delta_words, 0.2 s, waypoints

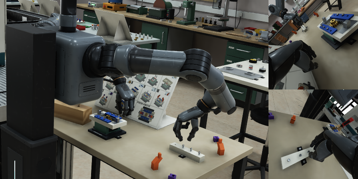R 262 662 1544, 0 100 0, -100 0 6, 17, tips 16 30 123, 25 64 125, 6 64 125, -13 40 67. L 2 689 1852, 0 100 0, -66 0 75, 19, tips 17 -29 123, 25 -64 125, 6 -64 125, -13 -41 67. Base. Camera 734, 2 29 96, 100 -8 0

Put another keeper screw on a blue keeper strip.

R away 1 tipaway 0 open 1t500501500i501500500m500500500r500500500 L right 1 ccw 1 open 1t500500500i500499500m500500500r500500500 B500500500
